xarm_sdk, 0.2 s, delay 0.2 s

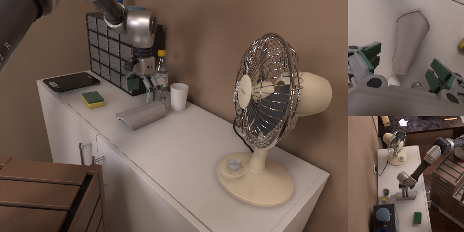R 431 590 102, 1 -1 -100, -69 72 -1, 112. Camera 554 -244 489, 0 87 -48, 100 4 7
arm.set_servo_cartesian([431.5, 590.1, 102.1, -179.2, -0.2, -136.0])
arm.set_gripper_position(849)

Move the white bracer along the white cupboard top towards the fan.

arm.set_servo_cartesian([431.2, 594.7, 100.3, -179.7, -0.2, -135.5])
